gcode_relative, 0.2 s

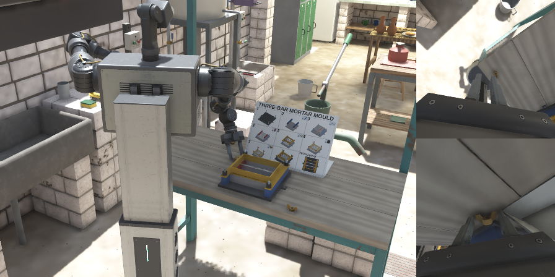R 471 -323 879, -46 -26 -85, 49 -87 0, 52. L 398 200 1074, 0 0 -100, 31 -95 0, 20. Base. Camera -1524 -359 1933, 90 8 -43, 10 -100 1

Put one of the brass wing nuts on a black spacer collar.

T1 G91 G1 X-0.2 Y-0.1 Z-0.4 A0.0 B0.0 C0.0 S52.5
